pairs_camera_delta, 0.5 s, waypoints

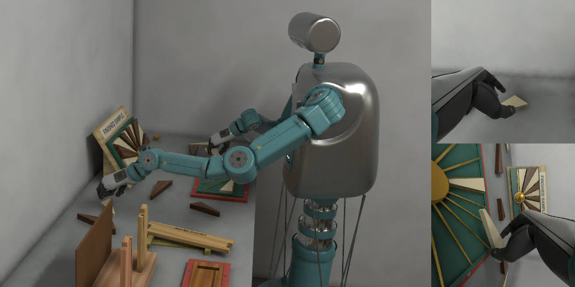R -4 37 1986, -24 59 77, -95 4 -32, 19, tips 15 21 125, 15 65 125, 6 45 63. L -351 171 1588, -31 62 72, 88 -11 47, 24, tips 15 -20 124, 15 -73 125, 7 -44 74. Base. Camera 1529, 7 -94 -34

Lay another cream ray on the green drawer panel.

R: position x=+33 y=+28 z=+5 rotation rx=+0.5 ry=-2.7 rz=-1.0 grip=-15 thumb thumb_x=+1 thumb_y=+12 thumb_z=-2 index index_x=+1 index_y=-11 index_z=-3 middle middle_x=+0 middle_y=+0 middle_z=+0 | L: position x=-1 y=+2 z=+0 rotation rx=-0.2 ry=-0.5 rz=+0.0 grip=-1 thumb thumb_x=+0 thumb_y=+0 thumb_z=+0 index index_x=+0 index_y=+1 index_z=+0 middle middle_x=+0 middle_y=+0 middle_z=+0 | base forward=+0 left=+0 turn_left=+0.0
